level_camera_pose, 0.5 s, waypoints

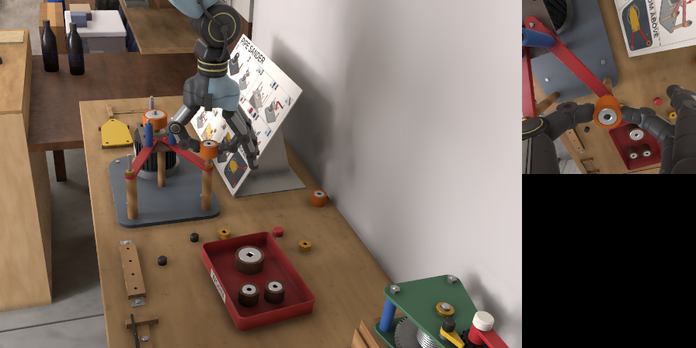R -67 571 1053, 0 100 0, 100 0 -3, 32, tips 0 -30 158, 30 95 176, 0 24 160, -30 95 176. Camera 1572, 4 51 86, 100 -7 0
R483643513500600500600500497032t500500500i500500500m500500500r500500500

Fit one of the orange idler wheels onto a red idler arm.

R483648513500600500600500497017t500512496i500501499m500481491
